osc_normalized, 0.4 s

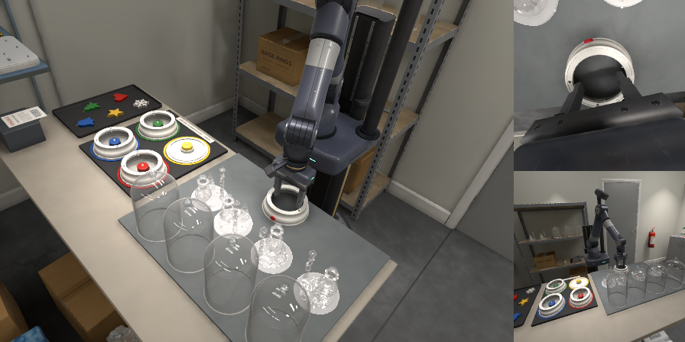R 413 174 51, 1 0 -100, 14 -99 0, 63. Base. Camera 1031 569 763, -58 -49 -65, -69 72 8

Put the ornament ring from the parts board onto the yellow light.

[-0.002, -0.002, -0.053, 0.000, 0.000, 0.000, -0.45, 0.000, 0.000, 0.000]
